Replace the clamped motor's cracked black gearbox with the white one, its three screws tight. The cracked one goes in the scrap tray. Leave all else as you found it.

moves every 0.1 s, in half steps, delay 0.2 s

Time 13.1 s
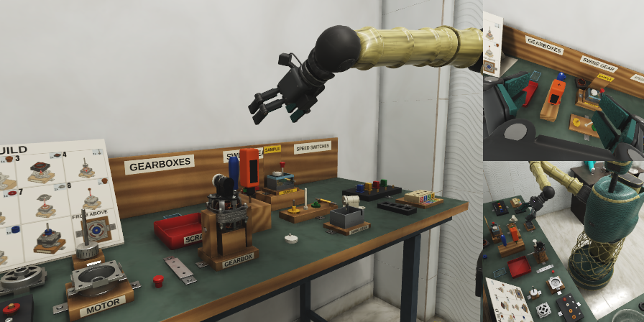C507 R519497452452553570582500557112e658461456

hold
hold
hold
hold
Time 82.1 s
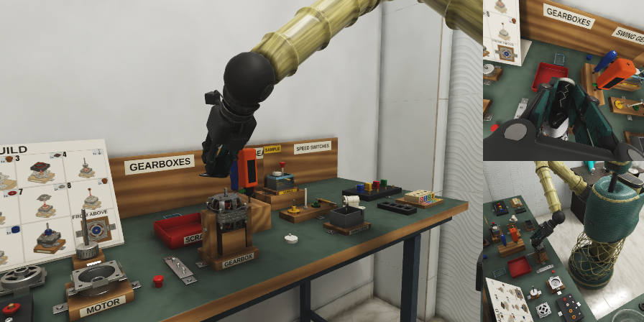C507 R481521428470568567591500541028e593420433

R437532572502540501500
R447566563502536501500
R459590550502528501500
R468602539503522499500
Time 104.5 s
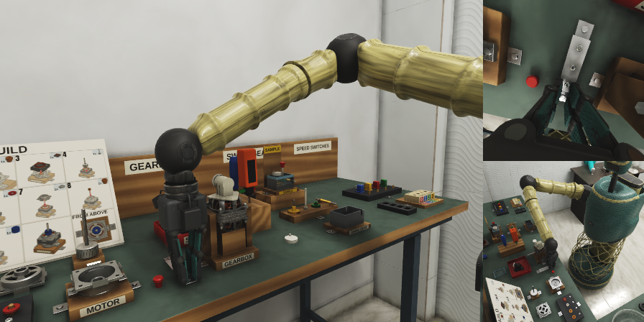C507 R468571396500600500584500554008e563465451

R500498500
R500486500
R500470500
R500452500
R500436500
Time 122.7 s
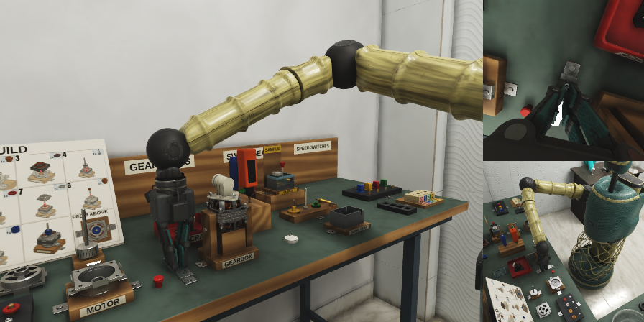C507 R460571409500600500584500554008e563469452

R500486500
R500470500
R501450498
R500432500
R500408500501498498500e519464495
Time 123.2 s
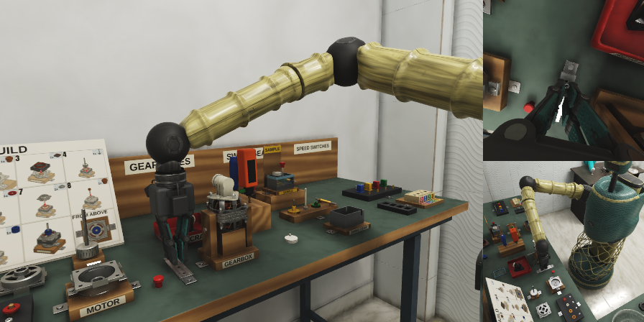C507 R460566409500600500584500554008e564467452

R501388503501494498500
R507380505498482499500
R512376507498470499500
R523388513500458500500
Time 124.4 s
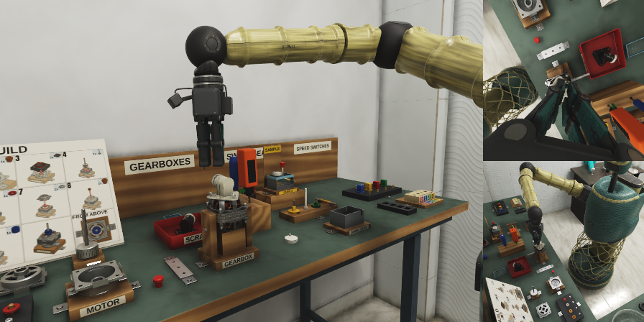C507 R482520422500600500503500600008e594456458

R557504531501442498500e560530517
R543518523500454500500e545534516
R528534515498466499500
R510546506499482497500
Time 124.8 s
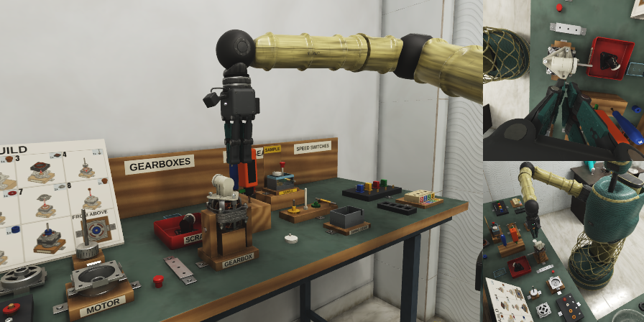C507 R496520430499600500456499590008e611463463

R499552497
R494542493
R495526496
R498512499
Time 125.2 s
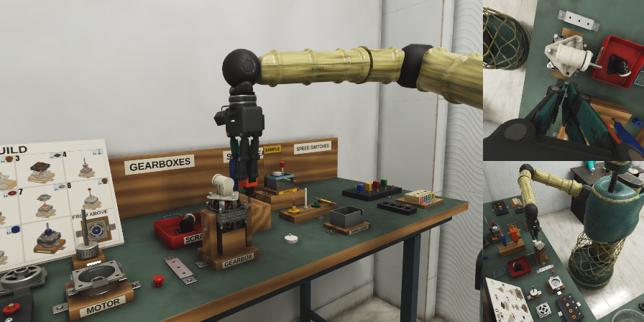C507 R498531431501600500446500584008e613469465

hold
hold
hold
hold
hold
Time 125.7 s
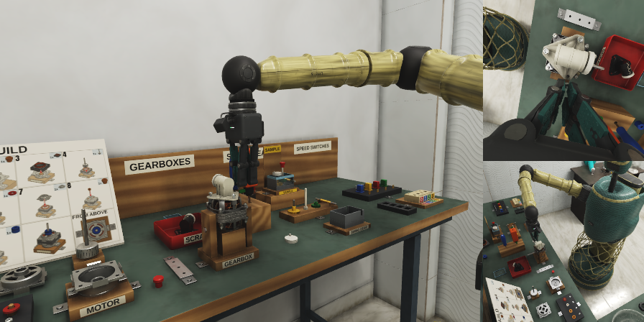C507 R498533431500600500446500584008e613470465

hold
R492500493
R487500490
R488502493
R493504495
R499504497
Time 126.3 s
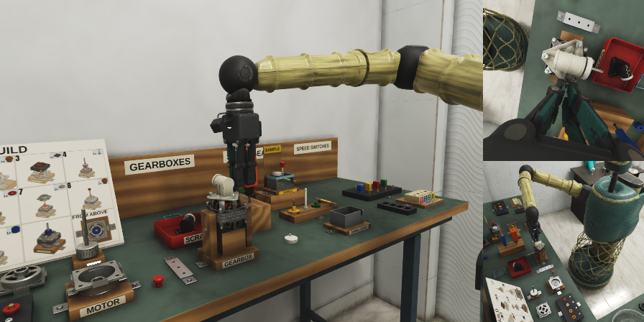C507 R496533430500600500446500584008e611470465

R501504498
R501506498
R500508500
hold
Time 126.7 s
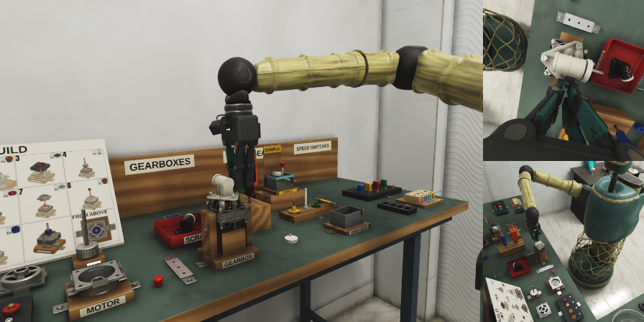C507 R496534429500600500447500584008e610470465

R502502501
R500500500
R496502499
hold
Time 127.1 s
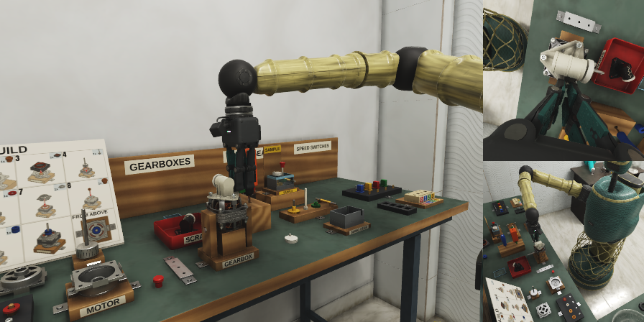C507 R496535430500600500446500584008e610470465

R500502496
R501502496
R502502501
R501500503
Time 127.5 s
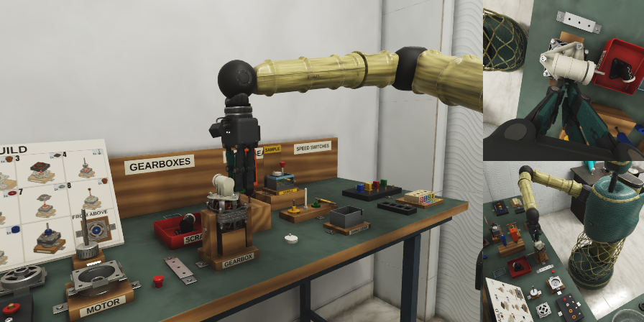C507 R496536429500600500447500584008e610470465

R499500504
R497502501
R498502499502500501500
R501502498
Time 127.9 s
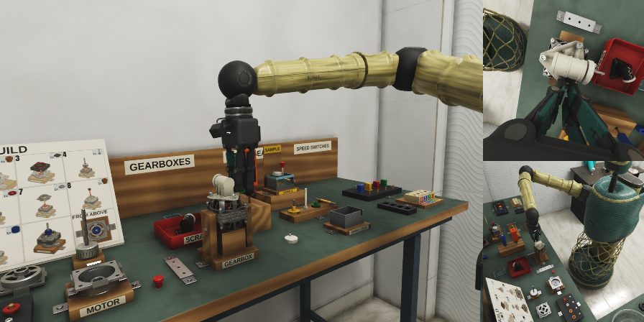C507 R496536430500600499446501584008e610471466

hold
hold
hold
R498500499500500500510
hold
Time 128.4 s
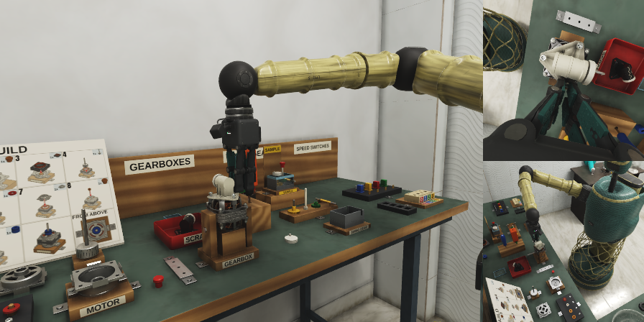C507 R496536429500600500446500584008e610470466

hold
R500502500
R500494500
R500478500e504498500
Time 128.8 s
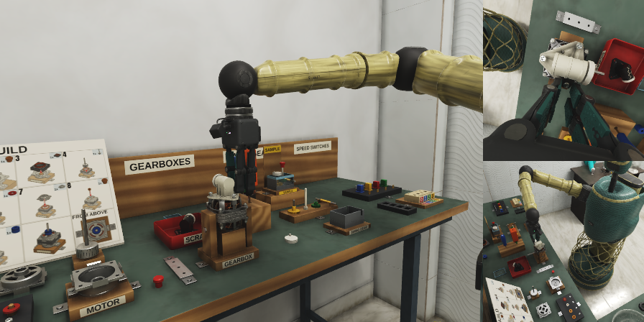C507 R496536429500600500446500584018e610470466

R503466503498508506500
R506466511495520513500
R511464521494534521500
R515458527491546529500
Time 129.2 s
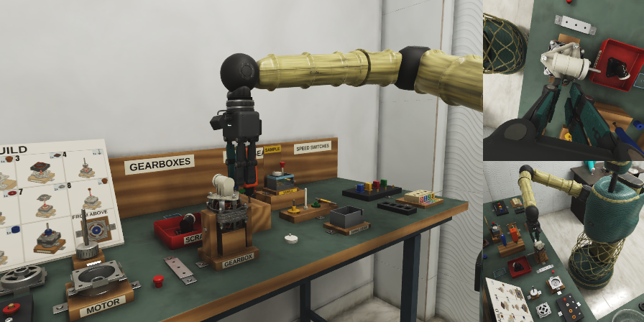C507 R496531430497600499450499587018e612470465

R518456531493552534500
R518462535496556537500
R518474535498558538500e593522493
R520484538503558537500e585526492
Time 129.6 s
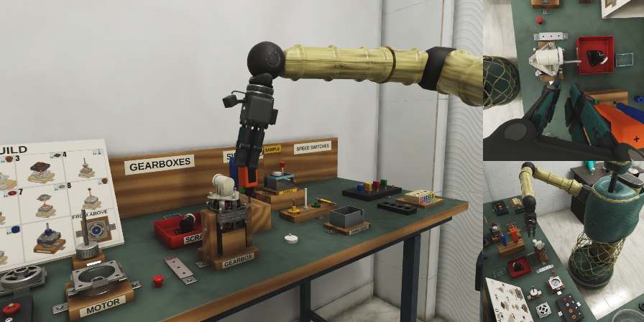C507 R500522437473596499484497599018e629471465

R520492538506558539540e575524490
R520498536511558539540e562520490
R522502537516560536540e542520493
R521504538519558533540
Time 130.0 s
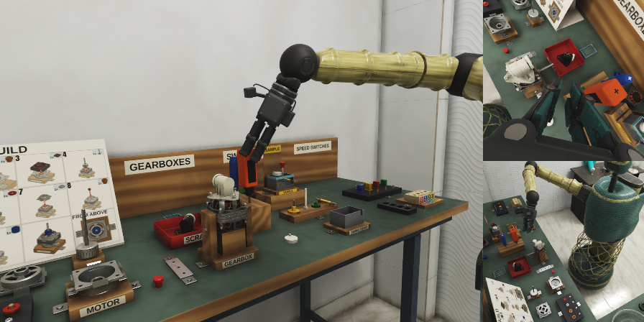C507 R504519445450585518530497595021e647476464

R518504537519554529540
R516504530520548525540
R516506525520542521536
R511504521518534515500
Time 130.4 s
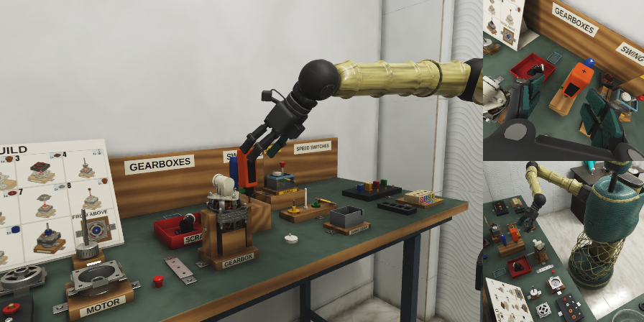C507 R508519454445567551567498574088e654479463

R507502516513526511500
R505504508509518505500
R503502503506510502500
hold
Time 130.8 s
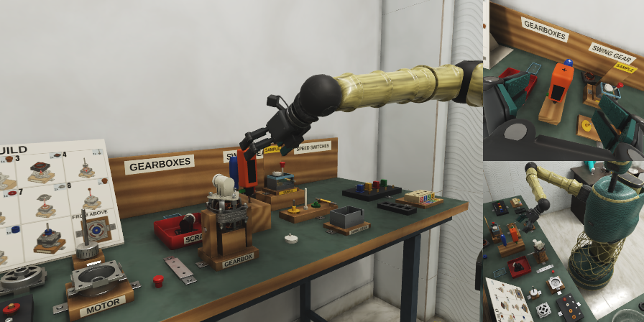C507 R511520458452554569582501557112e649480465

R500500500
hold
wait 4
R495512509504500501500
R486528520509500505500
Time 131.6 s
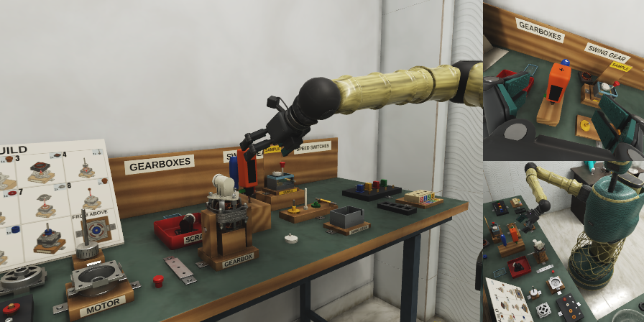C507 R511520458454553571584500555112e648480465

R476546534513500510500
R471558542519500512500
R469564546521500512500e475552514
R473564543519498512500
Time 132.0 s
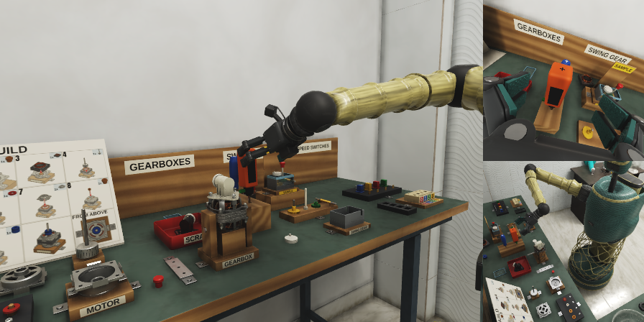C507 R508526463452547574584500554112e646484466

R481558538513498510500
R491550529509500505500
R498538521
R504528517
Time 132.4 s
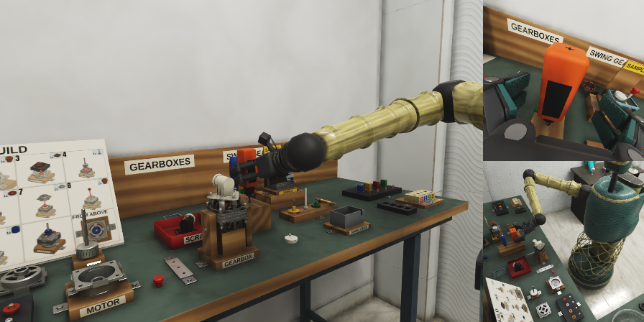C507 R502540472448533579584500555112e641493469

R511516515
R517506511
R516500508
R514498508
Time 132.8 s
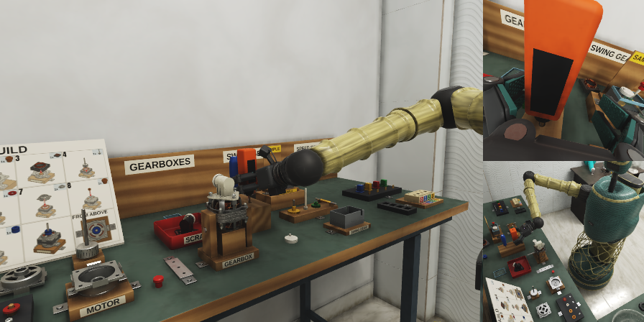C507 R503546477448531580584500554112e642497469

R509498505
R500496500
R490486492496500499500
R481472482493500495500
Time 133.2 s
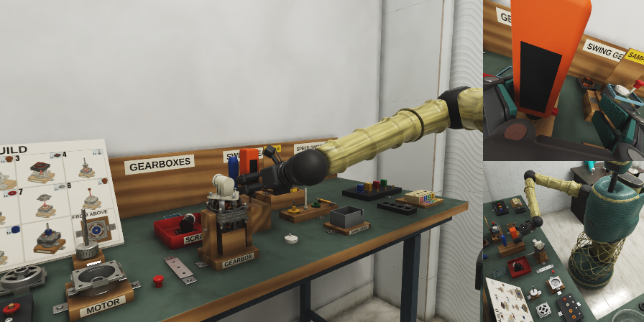C507 R506547478448531580584500555112e646497468

R472454474487500490500
R467446470478500485500e463456501
R474448473466500478500e477458499
R488458482457500473473e484458496
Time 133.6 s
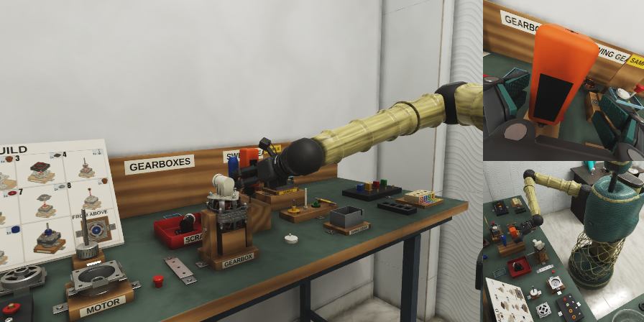C507 R503541475450537578584500555112e642492468

R495466490450500470500e482468497
R499472491445500466500e475472499
R500480494444500463500e464470499
R500484496443500465500e455474500
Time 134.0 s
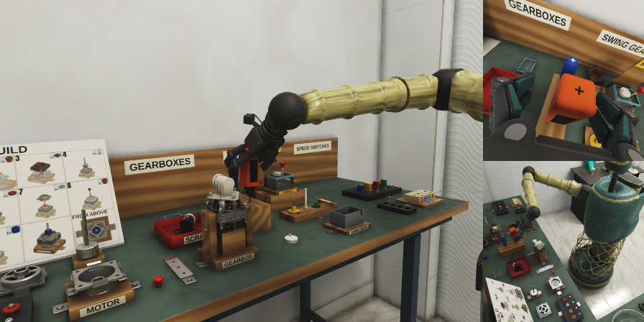C507 R499531471460568562584500555089e637484468

R499488497447500466500e450484502
R500492500452500468500e447492503
R500494500460502476500
R500496500469502481500
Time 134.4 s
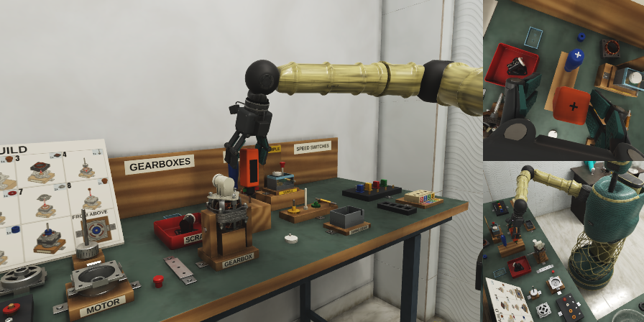C507 R499527470482595527583500555085e629479468

R499498497478500485500
R499498497487500490500
R500498500493500495500
hold
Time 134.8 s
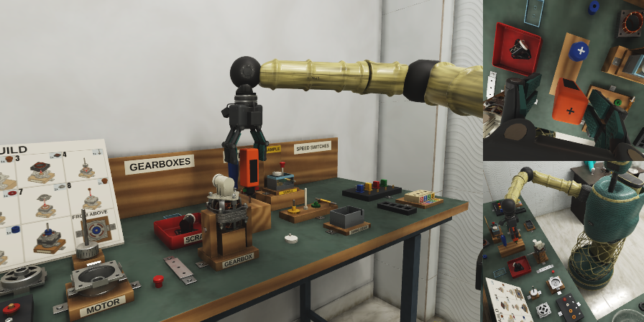C507 R499526470498600503584500555085e620478468

R500500500
hold
hold
hold
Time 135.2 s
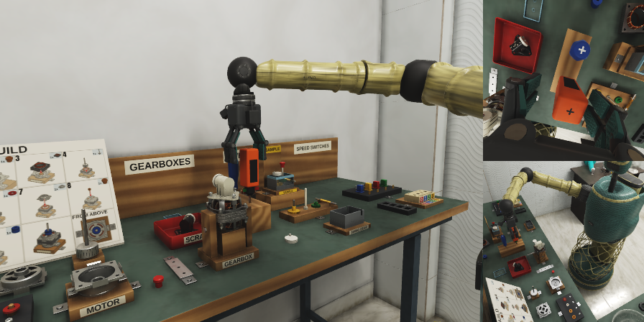C507 R499526470500600499584500555085e619478468

hold
R506504502
R510506506500500500460
R509504505500500500460
R502502501500500500460
R499500497501500498460
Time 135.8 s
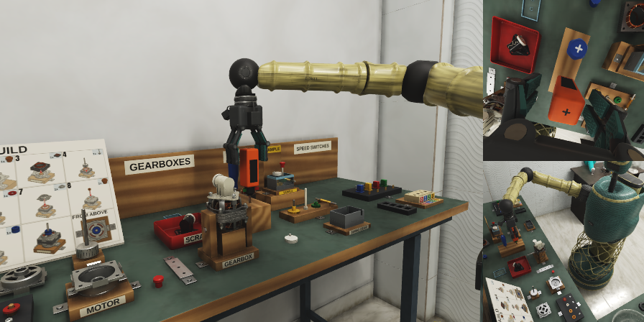C507 R501527471500600500584500555079e620479468

R499500497503500499460
R500500500500500500490
R500496500500500500490
R500480500500500500490
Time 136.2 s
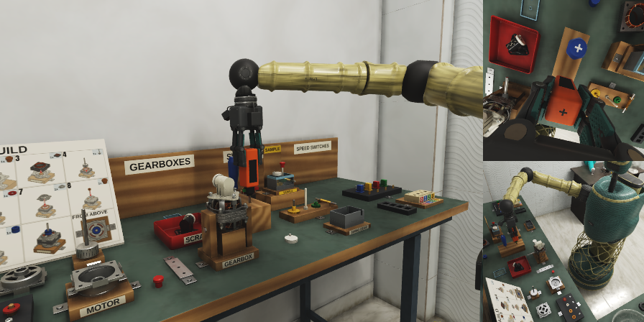C507 R501527471500600500584500555042e620479468

R499458497
R499440497
R499432497
R498430499e494478493
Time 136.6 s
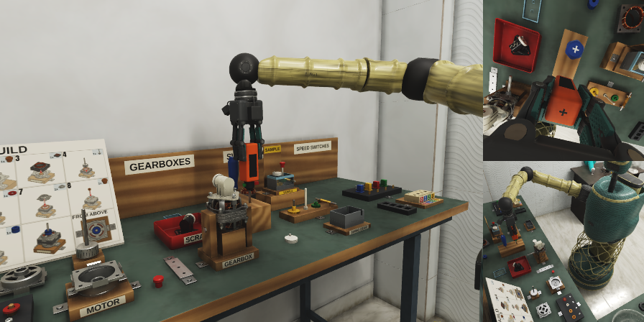C507 R501522471500600500584500555042e620477468

R498426499e494478493
R501416498e491466490
R502402490e490460487
R504404461e499444480
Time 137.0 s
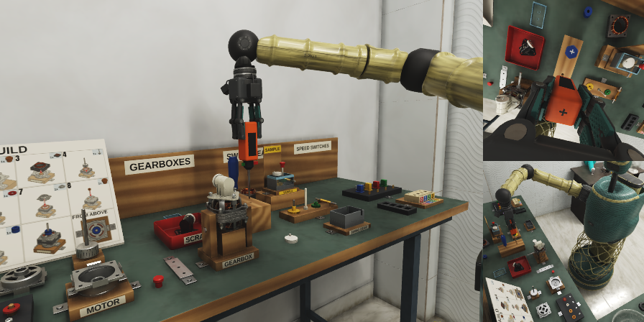C507 R501507471500600500584500555042e619472466

R510420431e508432475
R516440405
R517460391
R511470388
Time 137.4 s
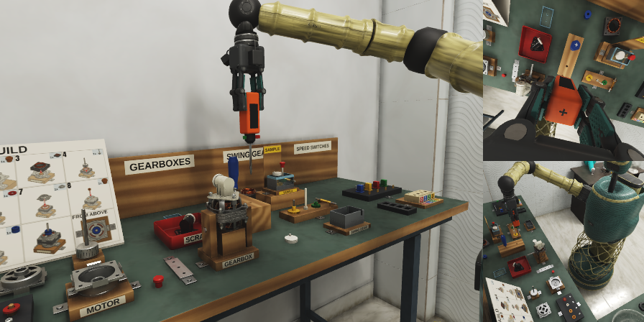C507 R503488460500600500584500555042e619460462

R504470392498502499500
R484474399
R465480403e452472486
R456498410e444480489
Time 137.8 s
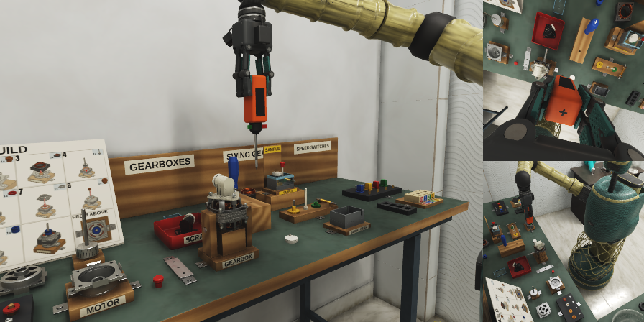C507 R505481437500600500584500554042e620452459

R458516419e448486490
R467520431e456490491
R474516447e464492493
R482510465e476494495
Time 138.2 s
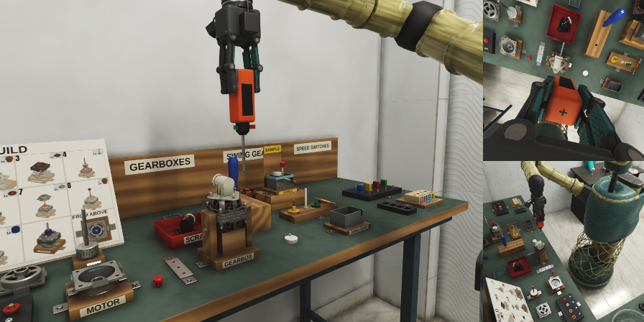C507 R496482418500600500584500554042e609447456

R489506479e484498498
R495502490
hold
hold
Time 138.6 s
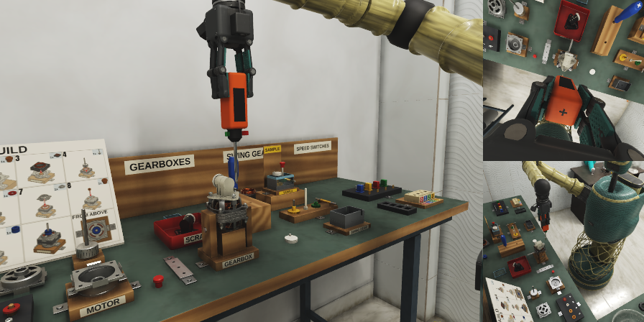C507 R493484411500600500584500554042e604445454

hold
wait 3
R496506509
R493512519
R492516520
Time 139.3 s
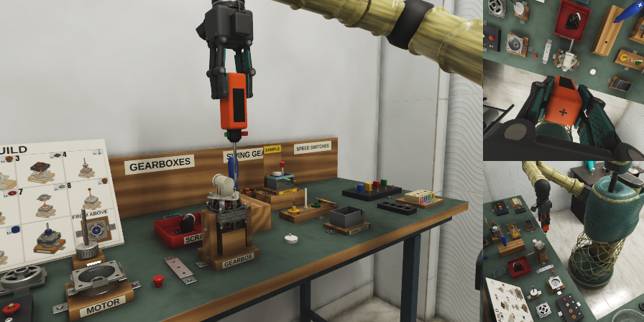C507 R493484411500600500584500554042e603445454

R492516514
R496512505
R498510499
R500510500
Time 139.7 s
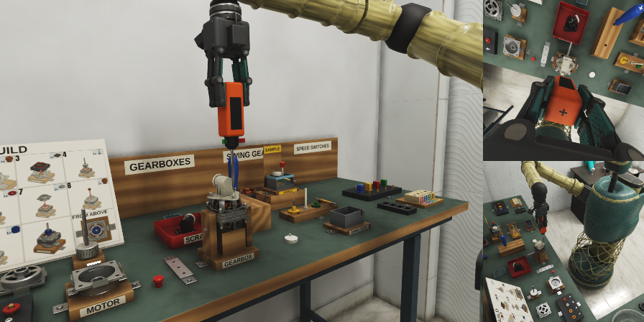C507 R491489415500600500584500554042e603448455

R500510500
R500514500
R501516498
R501514498
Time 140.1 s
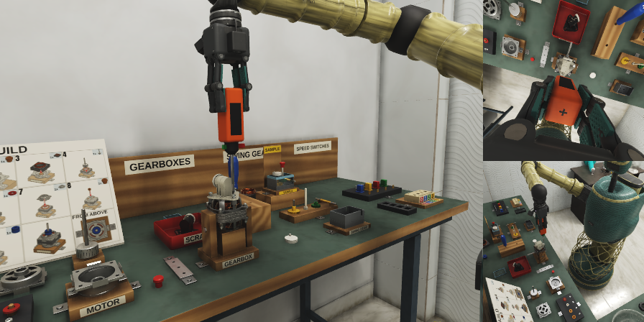C507 R491491415500600499584500554042e603448456

hold
hold
hold
R498514499
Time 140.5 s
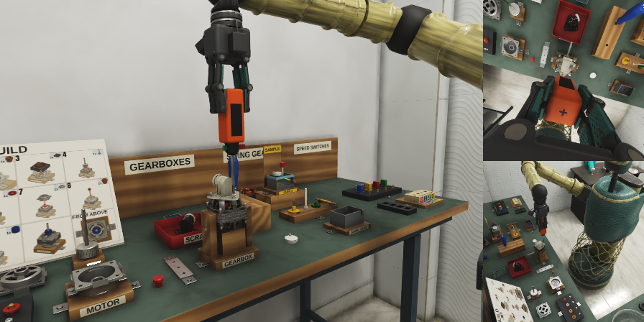C507 R491491415500600500584500554042e603449456

hold
hold
hold
hold
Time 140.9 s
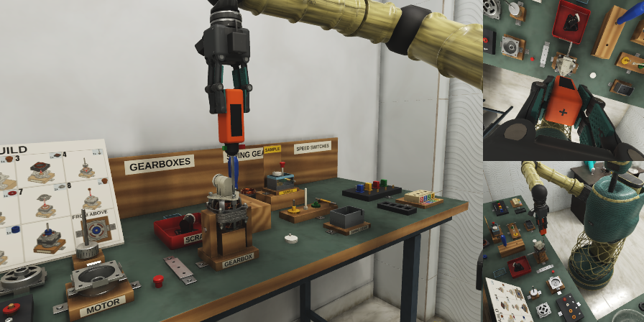C507 R491491415500600500584500554042e603449456

hold
R498514499
R500516500
hold
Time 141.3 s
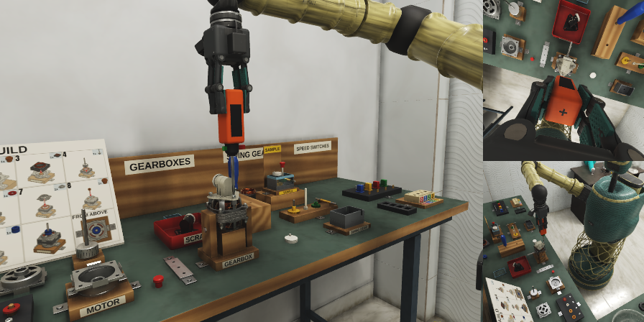C507 R491492415500600500584500554042e603449456

R497516501
R497516501
R498516499
hold
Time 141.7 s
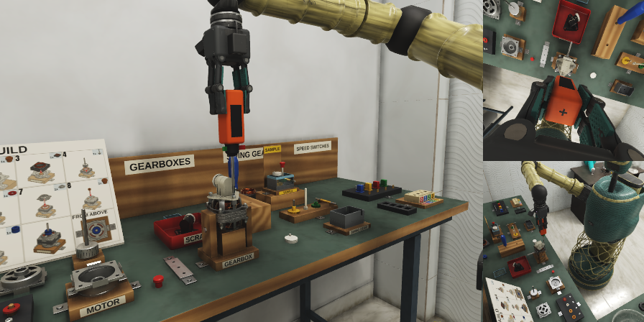C507 R491492415500600500584500554042e603449456

hold
R497516501
hold
R500516500
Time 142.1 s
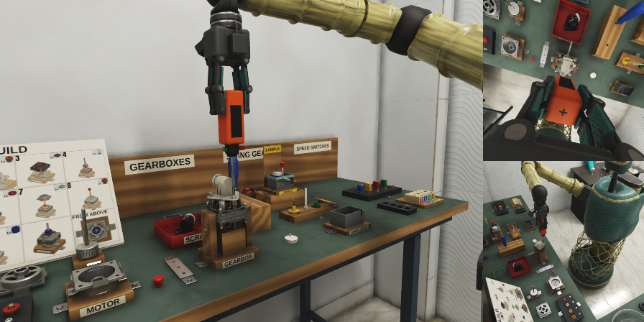C507 R491492415500600500584500554042e603449456

hold
R498516499
R498516499
R498518499
